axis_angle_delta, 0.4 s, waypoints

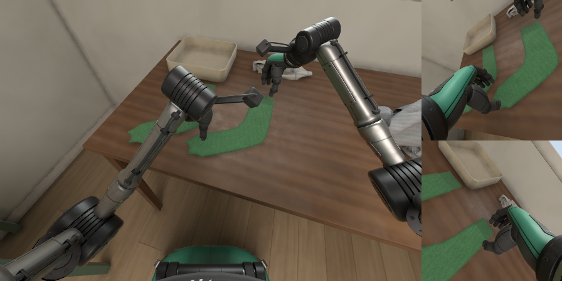R 628 -192 899, -1 0 -100, 99 10 -1, 46, tips 15 16 124, 21 78 125, 4 77 126, -12 79 122, -28 80 109. L 453 20 898, 0 0 -100, -100 -4 0, 47, tips 15 -16 124, 21 -77 125, 4 -78 125, -12 -78 122, -27 -81 109. Base. Head 0 45. Camera 147 0 1256, 59 0 -81, 0 -100 0

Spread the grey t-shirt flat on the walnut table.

right position: 0.0 0.0 -3.5; rotation: -0.01 -1.00 -0.07 0.6; thumb: 0.0 0.0 0.0; index: 0.0 0.0 0.0; middle: 0.0 0.0 0.0; ring: 0.0 0.0 0.0; little: 0.0 0.0 0.0
left position: 0.0 0.0 -3.6; gripper: 4.7; thumb: 0.0 0.0 0.0; index: 0.0 0.0 0.0; middle: 0.0 0.0 0.1; ring: 0.0 0.0 0.0; little: 0.0 0.1 0.0
base: 0.0 0.0 0.0
